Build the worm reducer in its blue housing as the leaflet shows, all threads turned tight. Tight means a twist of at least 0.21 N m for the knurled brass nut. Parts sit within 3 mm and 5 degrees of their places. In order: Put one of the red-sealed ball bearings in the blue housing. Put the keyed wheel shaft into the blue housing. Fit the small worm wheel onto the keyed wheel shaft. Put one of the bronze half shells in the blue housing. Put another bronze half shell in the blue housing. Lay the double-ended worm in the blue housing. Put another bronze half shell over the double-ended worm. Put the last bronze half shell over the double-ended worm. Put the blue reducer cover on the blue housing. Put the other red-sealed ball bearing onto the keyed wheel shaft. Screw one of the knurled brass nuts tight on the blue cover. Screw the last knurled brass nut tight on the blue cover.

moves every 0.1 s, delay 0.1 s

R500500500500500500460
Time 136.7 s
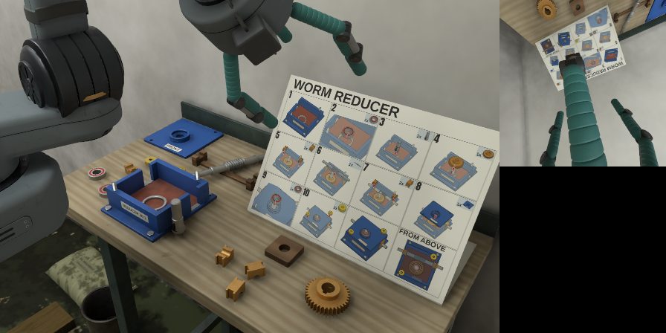C533 R513556390550571550415528545128e438483394

R496501503498498499460
R490503508495494497460
R481505515491489496500
R474507520488485495500
R466510525484480493460e477500531
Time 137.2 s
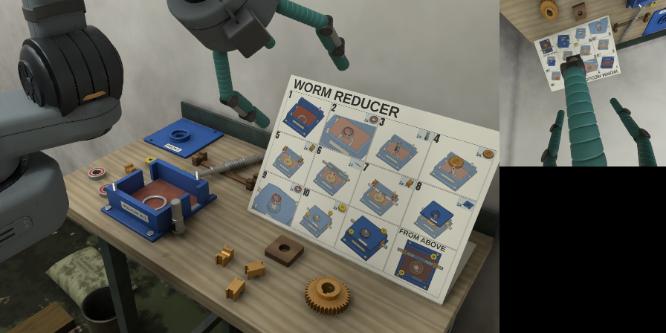C533 R505558396547574548412538528116e432484401

R460512530482475492460
R454513535480472492460
R453513535480470492460e455501531
R453513534481469492500e451498523
R448514537480466492500e445499514
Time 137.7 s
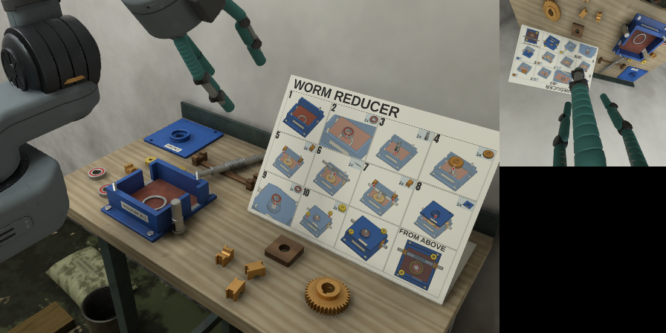C533 R483565414537583542421552467072e411484418

R449513536481467493500e444500505
R453513534483467494500e447500495
R454513534485466494500e451499485
R452513535485466495500e458498477
R451513536486466496500e468498473
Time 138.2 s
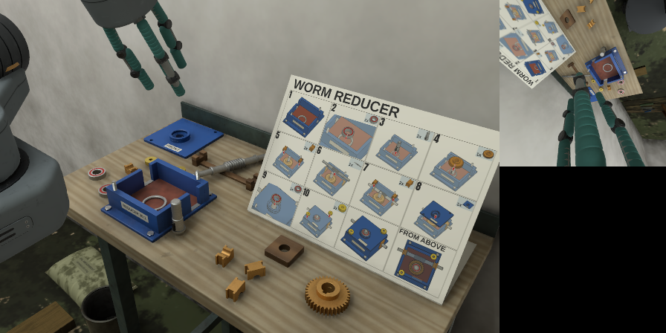C533 R456572433524591533466540415059e383484414

R452512536487465496500e479499474
R453513535489465497500e487499481
R453513535490465497500
R453513535491465498500
R454512534492466499500
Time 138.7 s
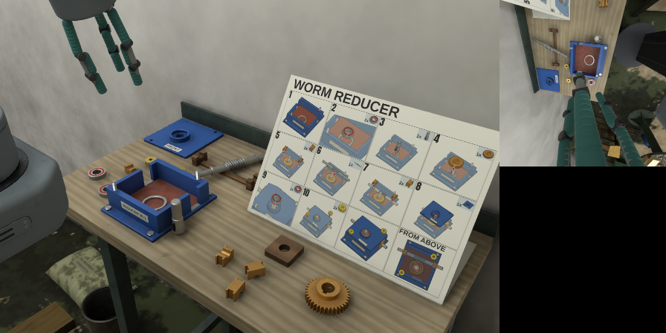C533 R431579452512596523530519406059e377483406

R460510529494470500500
R467508524496474501500
R475506518497480501500
R482505513498486501500
R490503508500492501500
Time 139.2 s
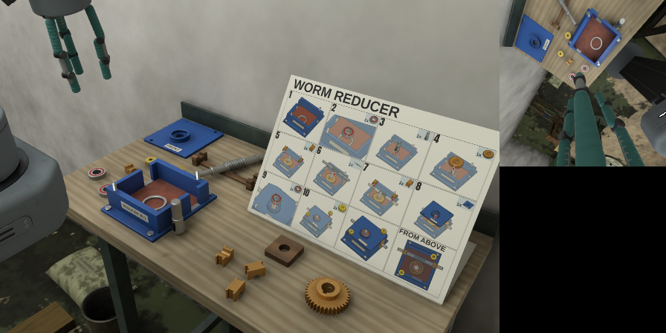C533 R415583464504598517567510427059e380484410

hold
hold
hold
R500500500
hold
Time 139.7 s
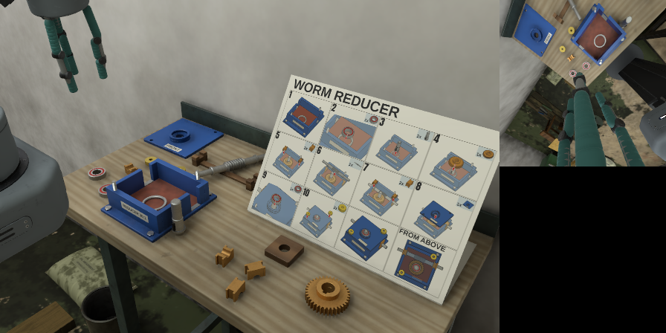C533 R414584465502598518569511429059e380484410

R500503500e500504501
R500508500e500509501
R499513499e500514500
R500517500e500518500
R501522501e501520501
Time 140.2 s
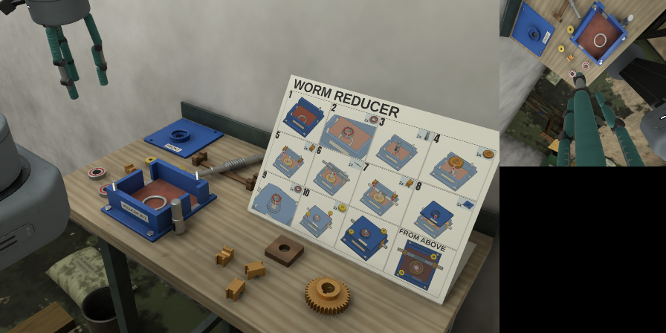C533 R414589465502598518569511428059e380489410

R500526500e502521503
R499522500e501520502
R499518500e501518501
R500517500500500500500e500518500
R501519500e501519500
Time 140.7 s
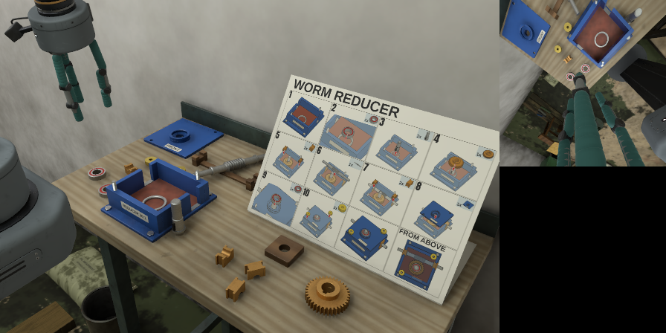C533 R414601465502598518569511428059e380500411

R500521500e500521500
R500522500e500522500
R499520499e500522500
R500519500e500521500
R501521500e500521501
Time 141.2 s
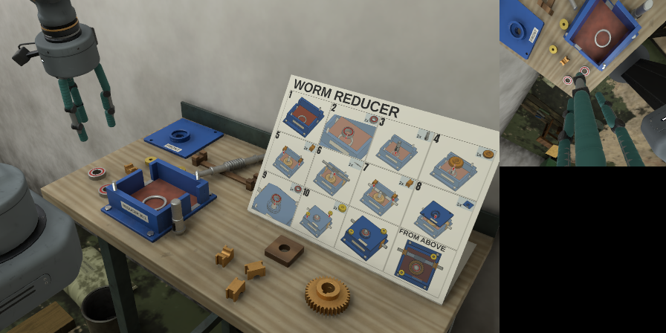C533 R414612465502598518569511428059e380511411

R501519500e500519500
R499517500e500518500
R500518500e500518500
R500519500e500519500
R500518500e500519500
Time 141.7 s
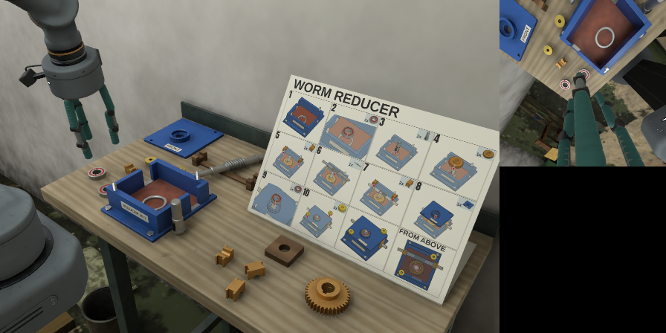C533 R414623465502598518569511428059e380521411

R500518500e500519500
R500519500e500519500
R500519500e500519500
R500519500e500519500
R500519500e500519500
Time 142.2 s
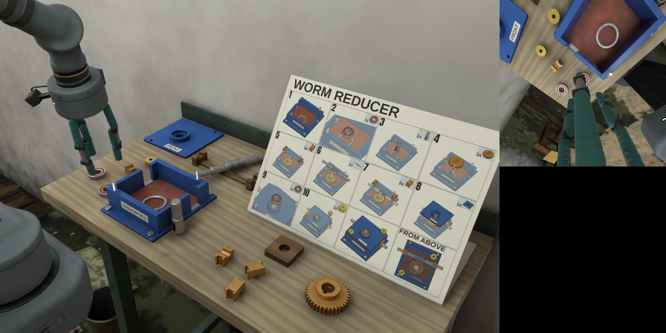C533 R414633465502598518569511428059e380532411

R500517500e499519499
R500512500e498518497
R500506499e499511498
hold
R500500500
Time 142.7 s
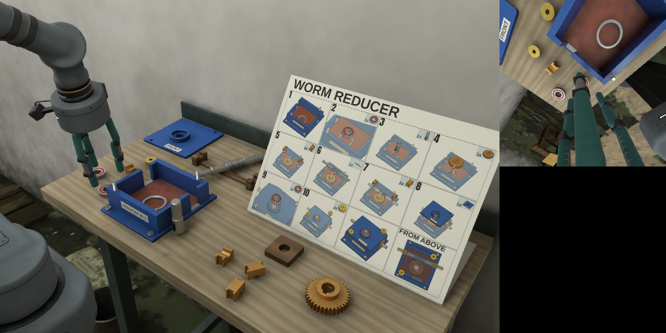C533 R414638465502598518569511428059e380539410

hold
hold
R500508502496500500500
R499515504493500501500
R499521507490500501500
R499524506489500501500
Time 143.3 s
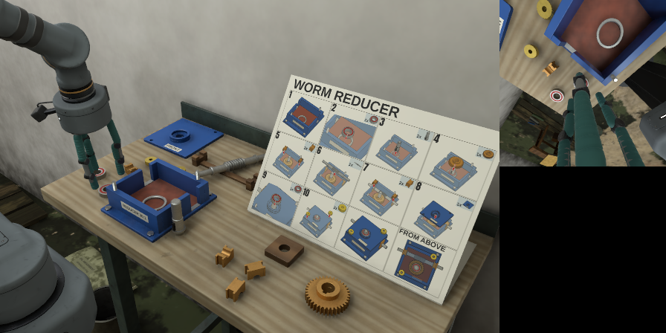C533 R414642466501599511569507428059e384540418

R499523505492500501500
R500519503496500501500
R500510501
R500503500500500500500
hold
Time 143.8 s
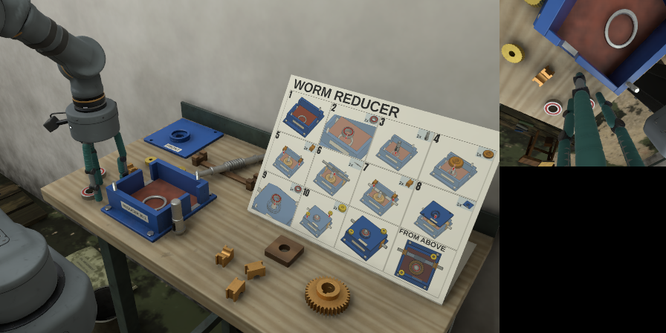C533 R413652468500600500569500427059e389544427

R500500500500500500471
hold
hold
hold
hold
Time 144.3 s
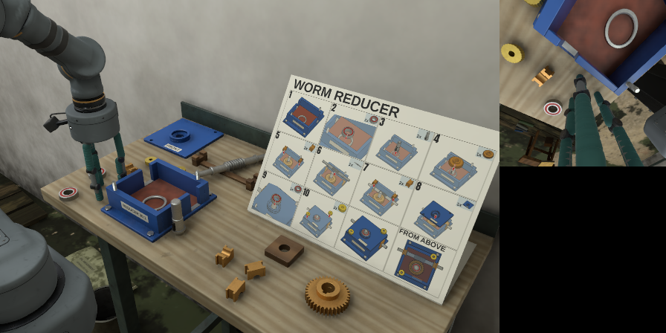C533 R413652468500600500569500427038e389544427

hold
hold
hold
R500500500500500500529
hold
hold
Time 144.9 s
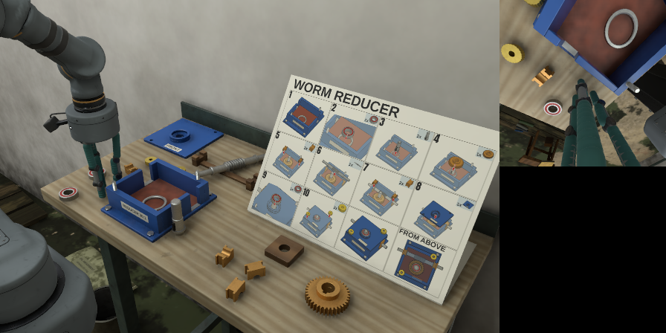C533 R413652468500600500569500427035e389544427

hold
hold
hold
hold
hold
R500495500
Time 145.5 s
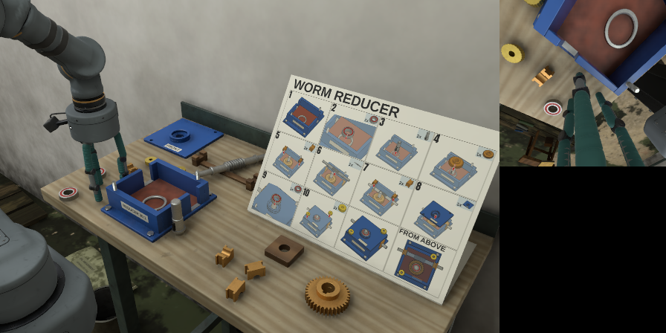C533 R413652468500600500569500427059e389544427

R500485500
R500483500
R500491500
hold
hold
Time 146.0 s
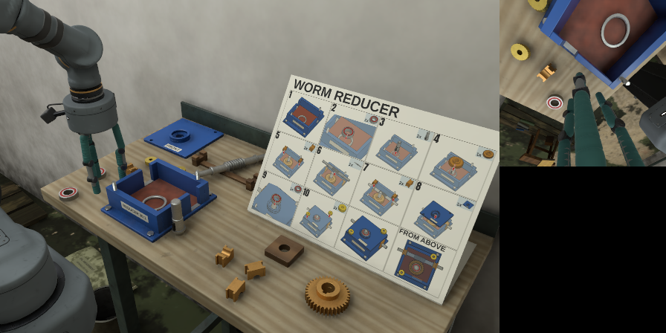C533 R413646468500600500569500427059e387542425

hold
R492498498502498500500
R483497496504496500500
R474495493506495501500
R469494492508493501500
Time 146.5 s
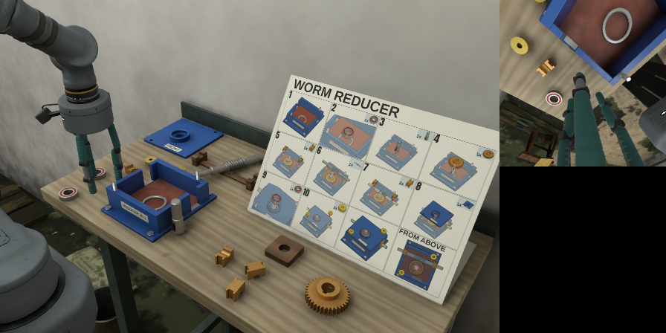C533 R408645467500600504572503430059e383541419

R468494492508492500500
R469495492507493500500
R475496494506495500500
R483497496504496501500
R492498498
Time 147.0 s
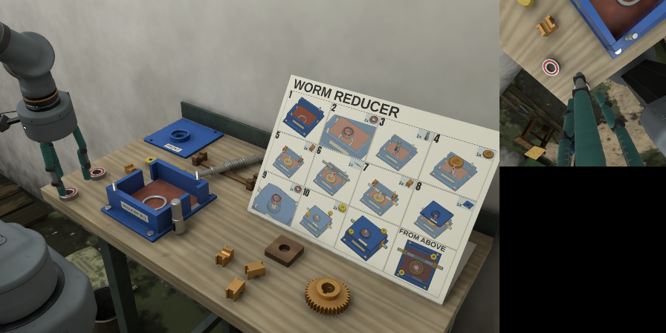C533 R392642463498598518580512441059e373538404

hold
R500500501500500500500
hold
hold
R500508502494500499500
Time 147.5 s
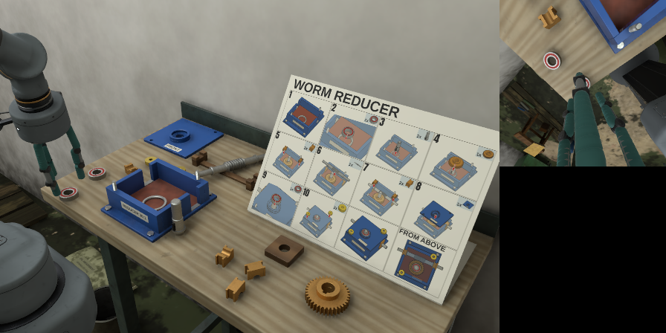C533 R392642463498598518580513441059e373538404

R500517505488500498500
R500522507487500498500
R500521505490500499500
R500512501
R500503500499500500500
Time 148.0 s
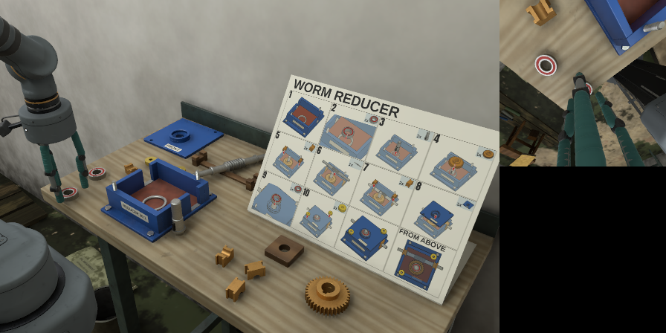C533 R392652465500600500580500440059e378542421

hold
R500500500500500500471
hold
hold
hold
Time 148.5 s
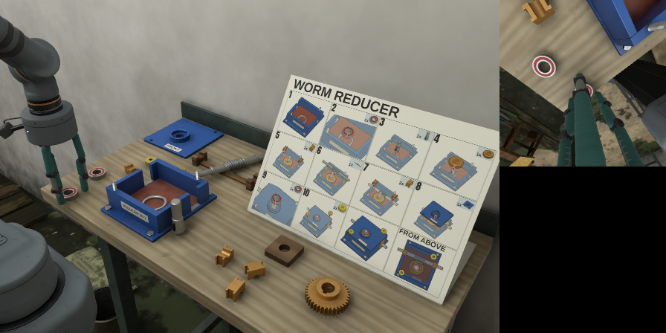C533 R392651465500600500580500440048e378542421

hold
hold
hold
hold
hold
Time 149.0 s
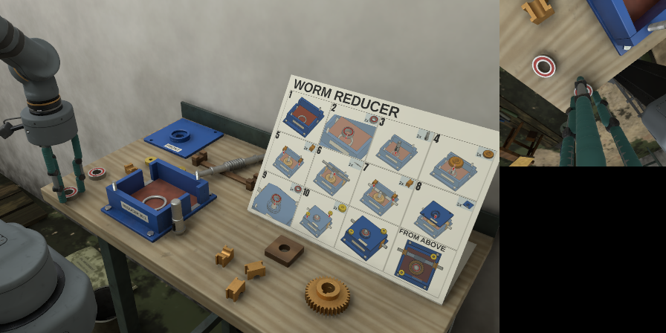C533 R392651465500600500580500440041e378542421

hold
R500488500
R502474499501500500500
R510463498502499500500
R521459496503499500500
R535465494505499499500
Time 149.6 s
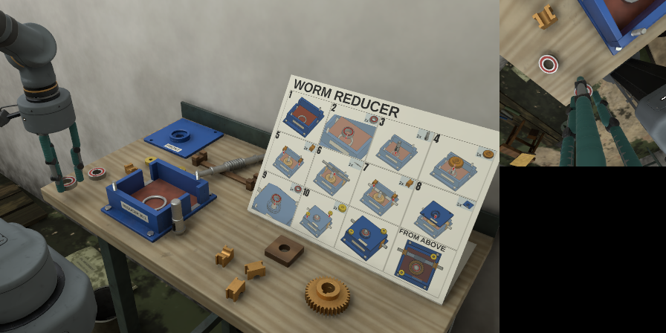C533 R395639464500600502581501441041e377539412

R548474491506499499500
R558483488504498499500
R562490487501498499500
R561496487497498499500
R557502486494498500500
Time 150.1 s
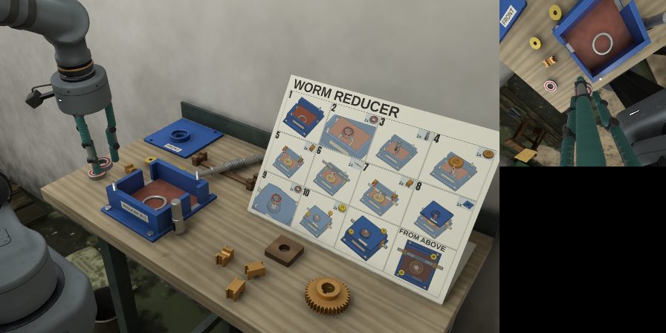C533 R426628458501600508583504444041e385538412

R546511489494498500500
R533520492495499500500
R519527495496500499500e518507515
R509531498
R503529499
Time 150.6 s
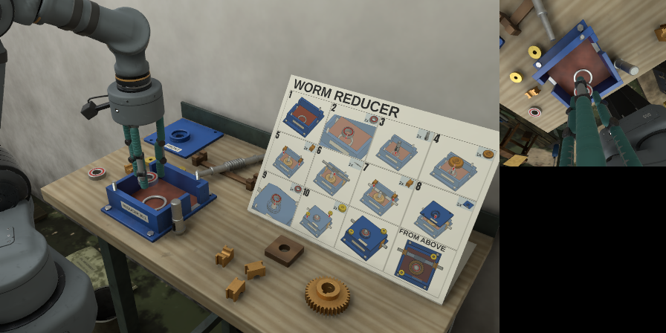C533 R442638454499600500584501445041e399541422

R501524500
R500514500
hold
hold
hold
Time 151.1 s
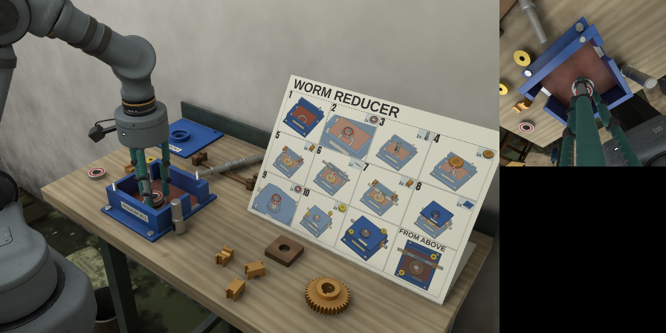C533 R442646454500600500583500445041e401542423

R500501500500499500500
R500502499
R499505499
R499508500
R500506500499500500500
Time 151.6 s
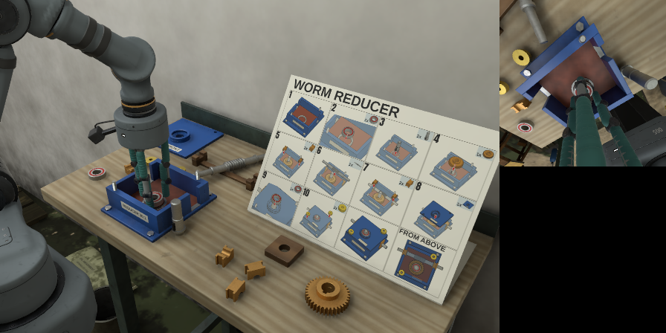C533 R442648453500600500584500446041e402542424

hold
hold
R500500500500500500510
hold
hold
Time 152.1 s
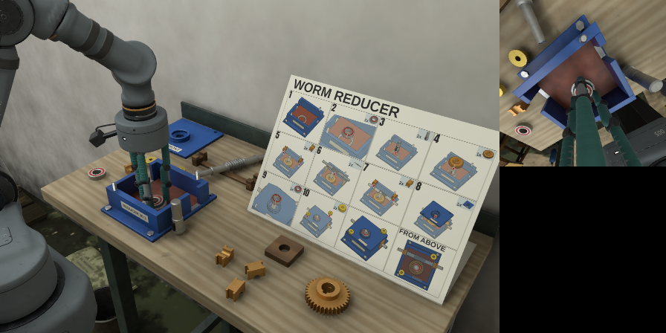C533 R442649453500600499584499446042e402543425

hold
R500498500
R500488499501499500500
R502476498501497500500
R506467493501491499500
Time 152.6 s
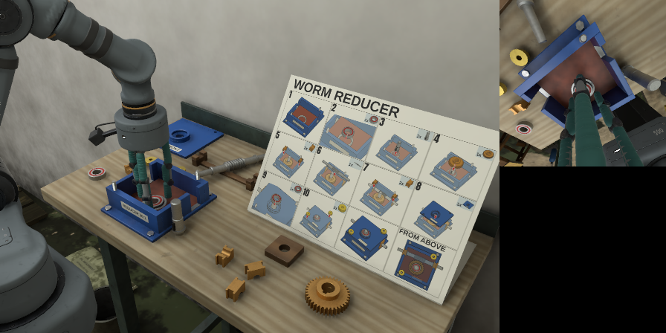C533 R442646453501600500585500447051e400541422

R511464487502483498491
R517467479503474497500
R522471473502467497500
R523477471500465499500
R522482472497466501500
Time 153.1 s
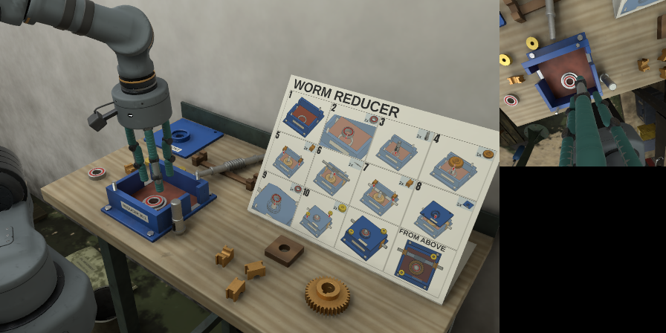C533 R450628443504600506599496487042e396538416

R519489476495471502500
R515496481495477502500
R509505487496485501500
R505512493498493501500
R502509497499497500500
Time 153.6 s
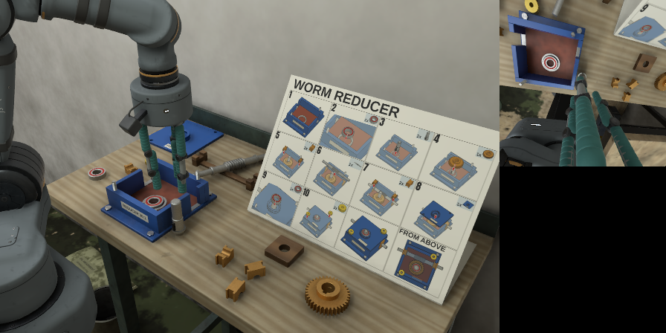C533 R458626433500600500595500530042e403539417

hold
R500500500
hold
R500502500
R500512500
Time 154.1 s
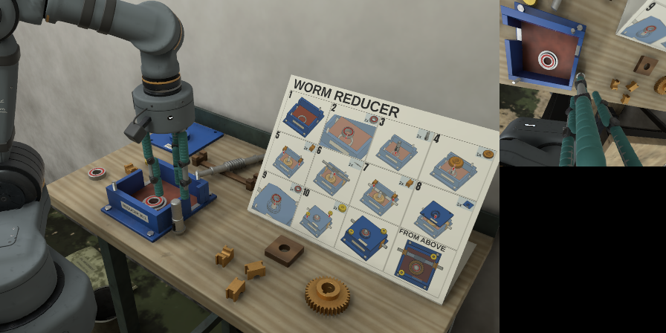C533 R458627432500600500595500532042e403539417

R499523499500499500500
R499527499
R500524500
R500515500
hold
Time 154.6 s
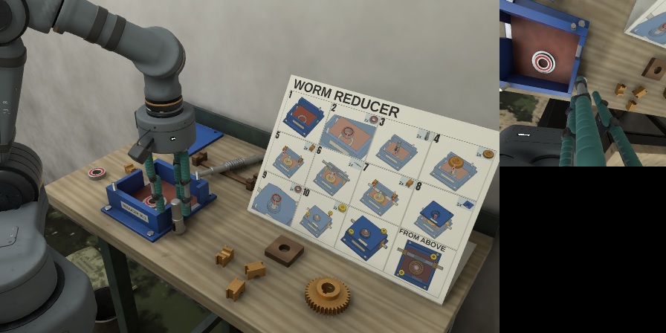C533 R458639432500600500595500532042e407540418

hold
R500500500501500500467
hold
hold
hold
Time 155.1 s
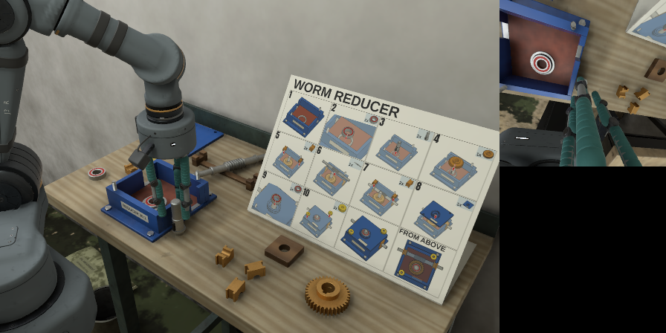C533 R458639432500600500595500532032e407540418

hold
hold
hold
hold
hold
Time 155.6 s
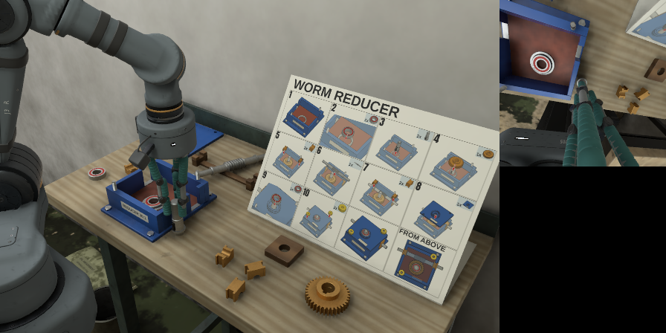C533 R458639432500600500595500532019e407540418

hold
R500489500
R500476500
R499464502
R497459505
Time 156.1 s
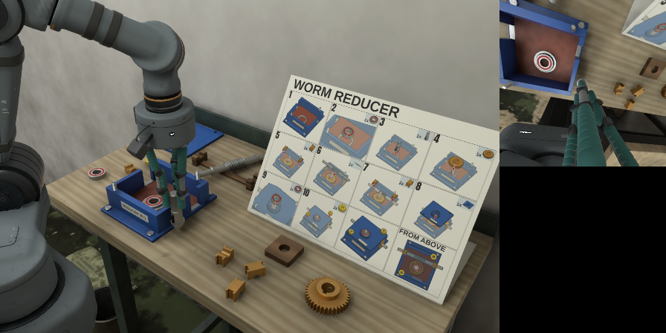C533 R458630432500600500595500532019e404539417

R492466511
R486479518499501500500
R480497526
R476511531500502500500
R475519532501502500500
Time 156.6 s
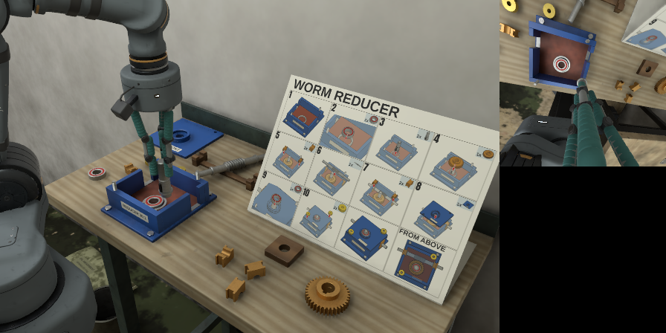C533 R450623443500600499595500531019e398538417

R477521530
R484520521501501500500
R491517513
R496510505
hold
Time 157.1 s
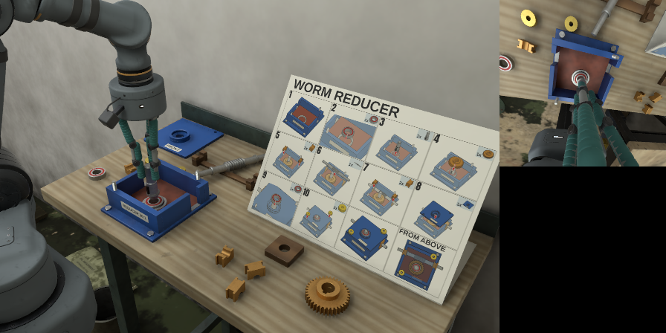C533 R442633454500600500596500529019e398539420

hold
hold
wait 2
R500500500
R501501500500500501500
R501504500
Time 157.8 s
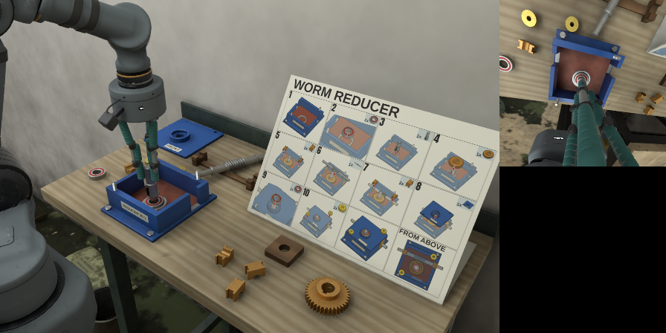C533 R442633453500600500596500529019e398539420

R500507500
R499509500e501504503
R499509500e499505502
Re500503501
R501501500
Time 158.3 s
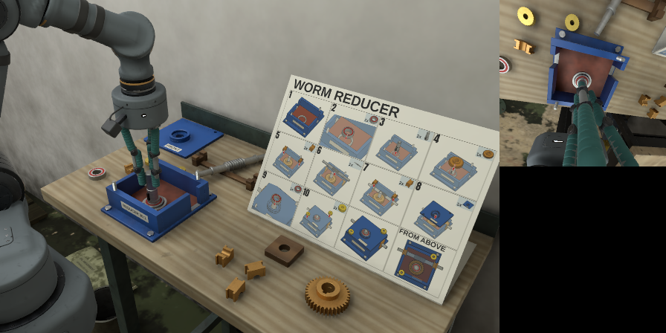C533 R442637453499600500596501529019e399541421

hold
hold
R500501500500500500515
hold
hold
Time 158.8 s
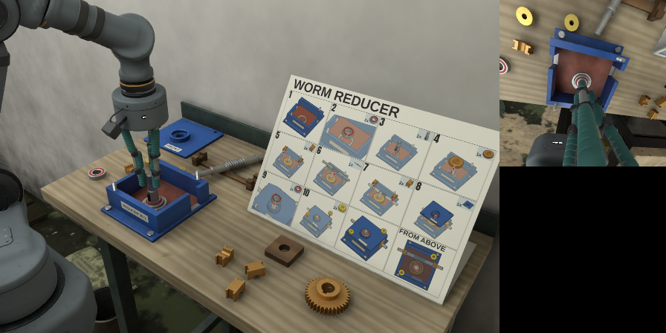C533 R443637453499600500596501529020e399541421

hold
hold
hold
R500493500
R500483500
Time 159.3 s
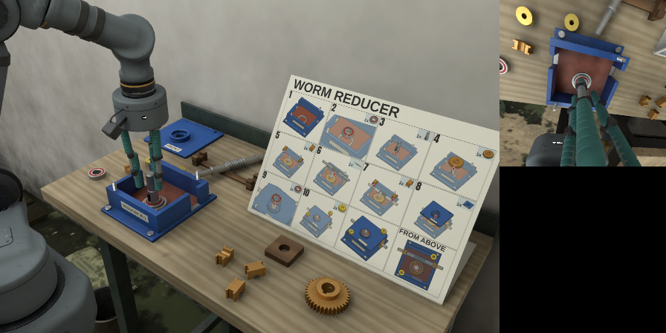C533 R443637453499600500596501529034e399541421

R504479496500500499500
R510483491500500498500
R520491483500502496524
R530499475500503494500
R539503467501503492500
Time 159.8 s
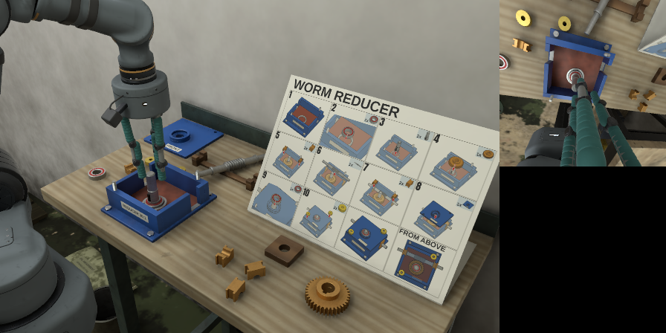C533 R451629446505600500596495527041e397539418

R546505462501504491500
R548505459501504490500
R549505459501504489500
R549504459502504489500
R549504458502505490500
